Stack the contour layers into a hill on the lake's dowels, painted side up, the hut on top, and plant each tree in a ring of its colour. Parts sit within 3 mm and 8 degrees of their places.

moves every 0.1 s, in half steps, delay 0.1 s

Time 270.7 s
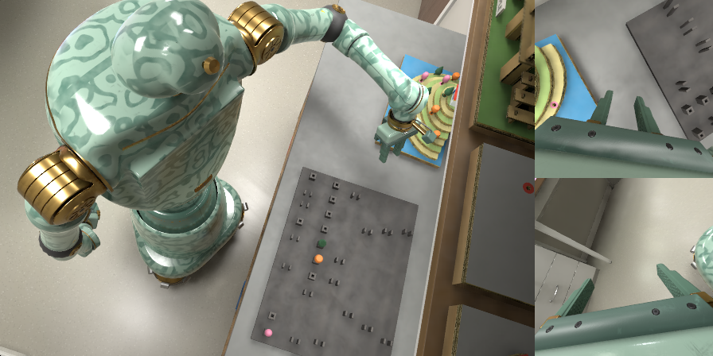C569 R377855356458553574587547516110e409756303 L613764362510595470410496456038e568721438

L430494373491536498500e517542423
L422486379490536496500e511538426
L409480386488536495500e504536430
L400478396487536496500e500534435
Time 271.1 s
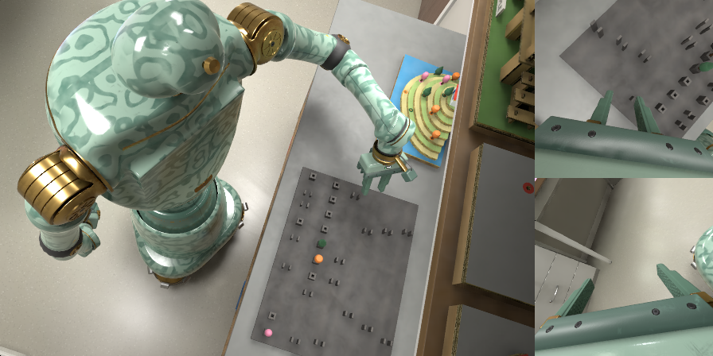C569 R377855356458553574587547516110e409756303 L597761337504592462402496481038e571730423

L398478404487534496500e496532436
L402482412488532495500e493530434
L413488423490528496500e490528437
L431496436493522496500e489522444
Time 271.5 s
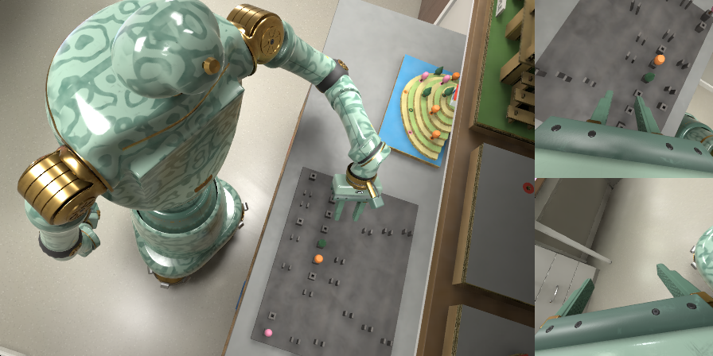C569 R377855356458553574587547516110e409756302 L576758318497589455400499504038e569736409

L450500451496516499500e490516455
L469502469499510499500
L482500484499506499500
hold
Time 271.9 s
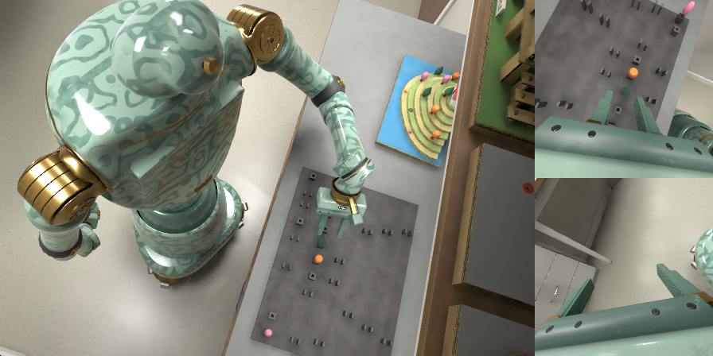C569 R377855356458553574587547516110e409756303 L568758310494588453401501513038e568738402

L497500500
hold
L500500500
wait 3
L499508499
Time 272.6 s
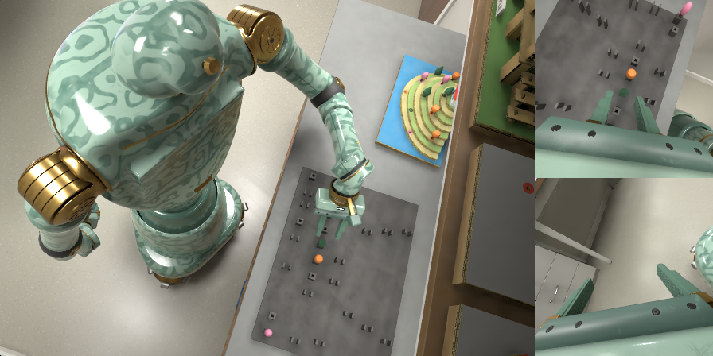C569 R377855356458553574587547516110e409756303 L568758310494588453401500513038e568738402

L497520497500500500496
L497536492
L497544486501500501494
L498540487
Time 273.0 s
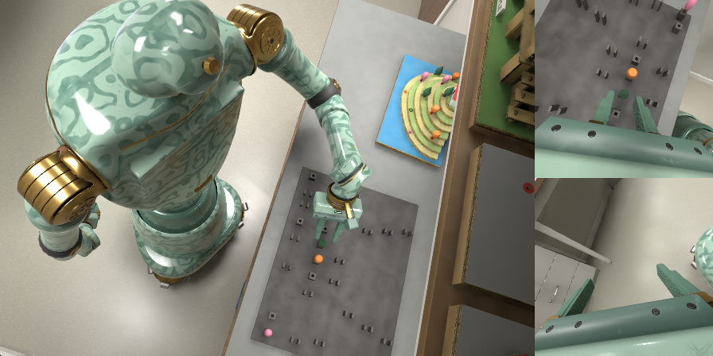C569 R377856356458553574587547516110e409756303 L568765308494588454401500513028e565741401

L498526490
L498512496
L500504500
hold
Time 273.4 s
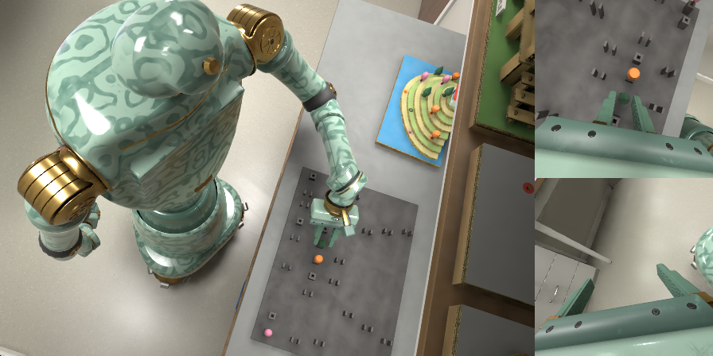C569 R377855356458553574587547516110e409756303 L567769307494589454401500513028e563742400

L500500500500500500489
hold
L500498500
hold
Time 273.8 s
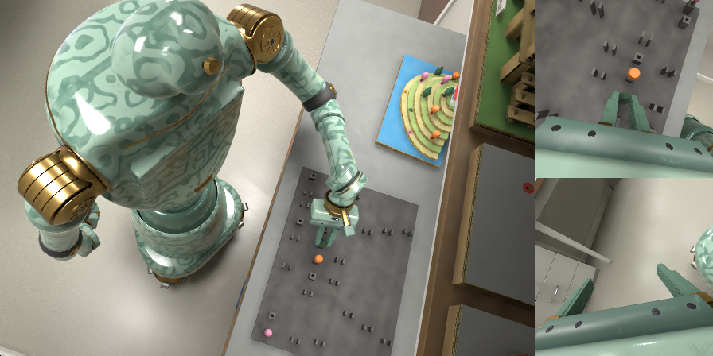C569 R377855356458553574587547516110e409756303 L567768307494589454401500513019e563742400

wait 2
L500490500
L499478501
L499464501e510492495
L500454503497498500500
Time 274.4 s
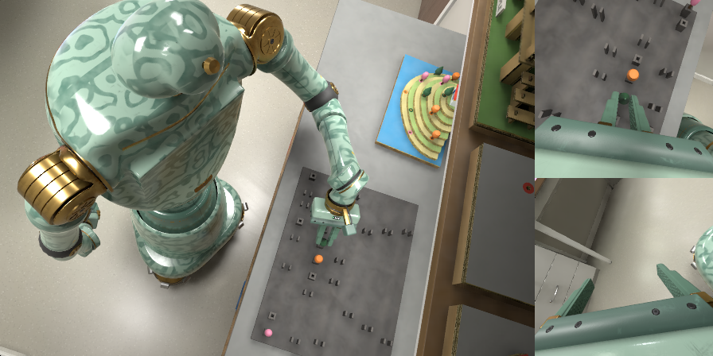C569 R377856356458553574587547516110e409756303 L567764307494589454401500513019e565741400

L510458512496494502500
L524466525496488502500
L541472544494480503500
L558478561494472503500e504488566
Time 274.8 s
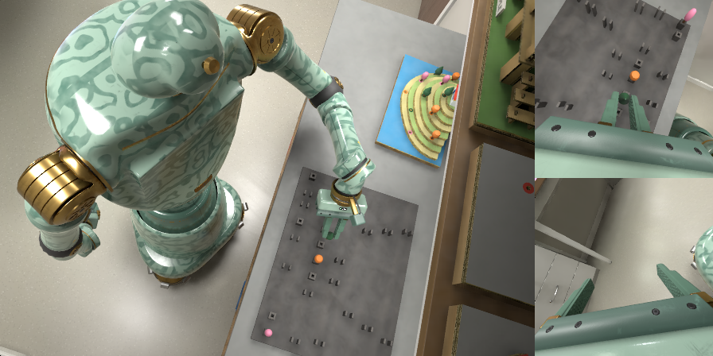C569 R377855356458553574587547516110e409756303 L574756314498587450400499501019e568738405

L571488582494466503500e498484585
L580494596497462503500e494478595
L586498604500460503500e490470597
L588502608501458501500e485466593
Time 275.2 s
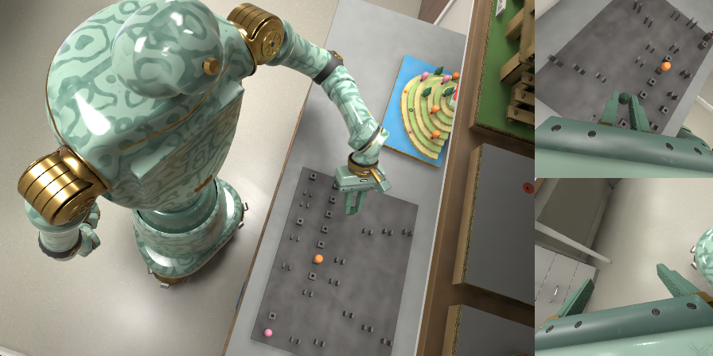C569 R377856356458553574587547516110e409756302 L589755331509586449403497478019e567733424

L586504610503458503500e481464586
L584502613504458501500e478464577
L582502614504458501500e476466567
L582504614504458501500e475472559
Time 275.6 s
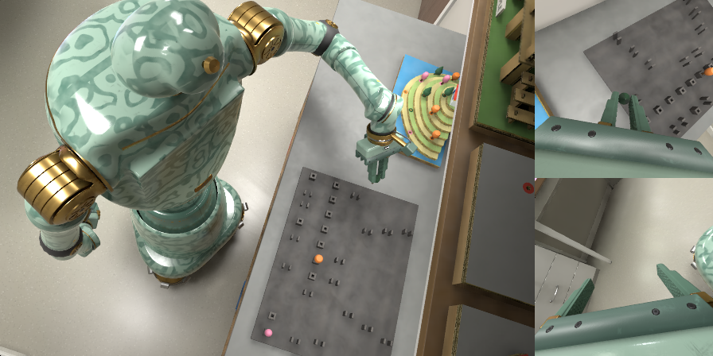C569 R377855356458553574587547516110e409756303 L607755355522587456414496449019e562726441

L580502617504458501500e474480549
L577500620506458500500e472486539
L571500623504458498500e470492532
L566500626503458500500e470496527
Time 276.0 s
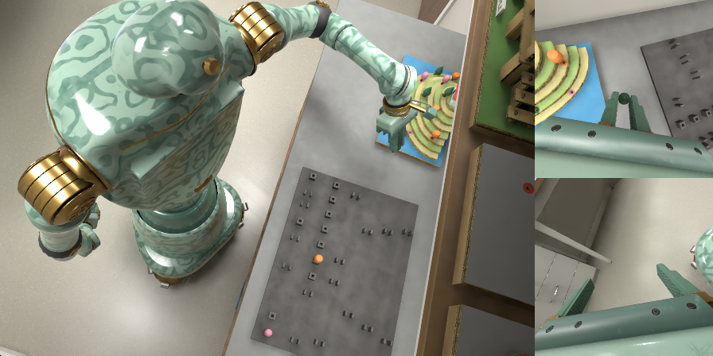C569 R377855356458553574587547516110e409756302 L623755380534588467433498426019e556722450

L559500622503460500500e472502518
L551498613503464500500e478504512
L541500595503470500500
L531502575501476499500
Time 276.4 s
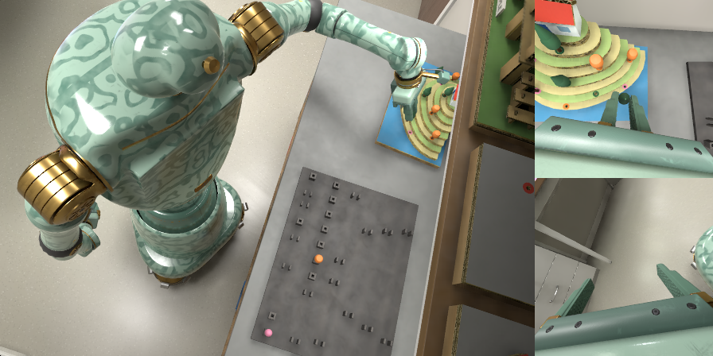C569 R377855356458553574587547516110e409756303 L634755405542588478455499411019e552723453

L520502552501482499500
L511502532500488500500
L505500515
hold
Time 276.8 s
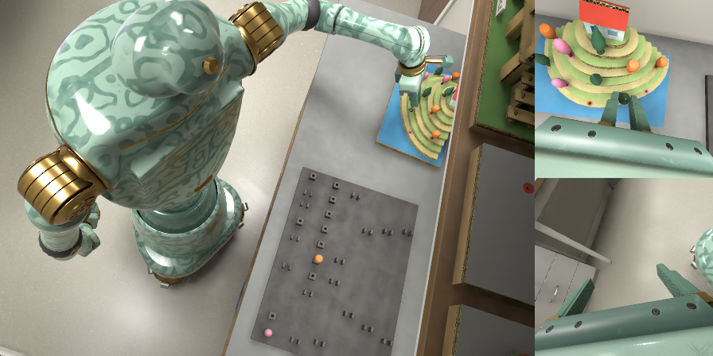C569 R377855356458553574587547516110e409756303 L637755411543588481461499408019e551723454

hold
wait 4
L504502498504500498500
L510508498506500497500
L510516498
